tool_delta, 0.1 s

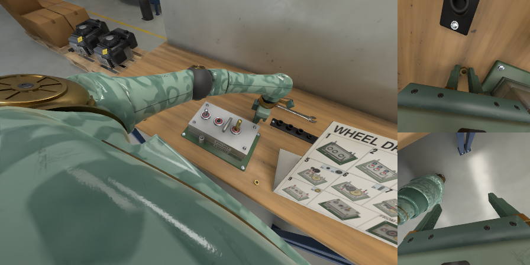R 445 409 -355, 0 100 -1, 77 -1 -64, 110. L 274 526 369, 0 100 0, -42 0 -91, 20. Base. Head 40 60. Camera 539, 0 87 50, 100 0 0

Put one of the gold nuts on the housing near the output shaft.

R500500500 L500500500500500500480 B500500500
